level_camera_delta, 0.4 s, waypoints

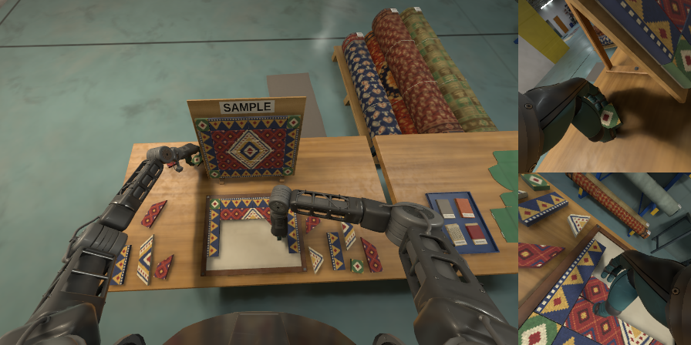R 89 785 65, -1 98 20, 4 20 -98, 55, tips 14 12 124, 24 81 125, 6 82 125, -10 42 57. L -323 812 389, 0 100 -1, -56 -1 -83, 46, tips 15 -16 124, 23 -76 125, 7 -77 125, -10 -40 64. Base. Head 0 69. Camera 1629, 0 93 36, 100 0 0

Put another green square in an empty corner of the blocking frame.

R540480480501500500501t500500500i500500500m500500500r500498508 L500475495501500500485t501485498i500508499m499507499r500500496 B500500499
